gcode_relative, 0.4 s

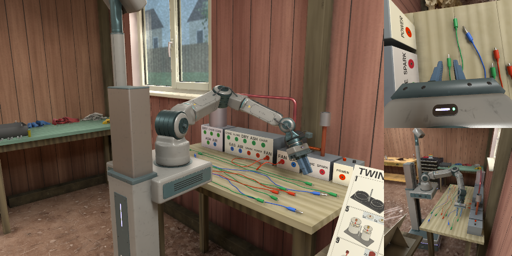R 517 -391 63, -8 -50 -86, -99 15 0, 26. Base. Camera -765 -890 522, 71 67 -19, 68 -73 -2

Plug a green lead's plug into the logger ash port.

G91 G1 X-1.3 Y3.1 Z-24.9 A-0.4 B0.0 C3.6 S28.8
